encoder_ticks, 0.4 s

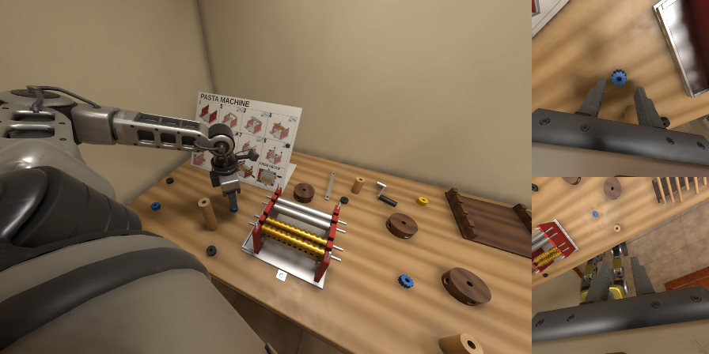R joints 143 46 -105 98 -51 109 -126, 360 -215 1266, 0 0 -100, 0 -100 0, 31. L joints 105 87 -124 122 -100 73 5, 318 371 900, 0 0 -100, -52 -86 0, 44. Torso joints 443. Base. Head 40 42. Camera 104 54 1322, 57 48 -67, 64 -77 0
3674,2570,856,3158,1473,3285,611,31,3246,3033,632,3435,916,2882,2108,44,443,0,0,2048,2501,2526

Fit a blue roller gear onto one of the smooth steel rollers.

3675,2570,856,3158,1473,3285,611,31,3190,3000,607,3402,881,2806,2116,44,443,0,0,2048,2500,2526
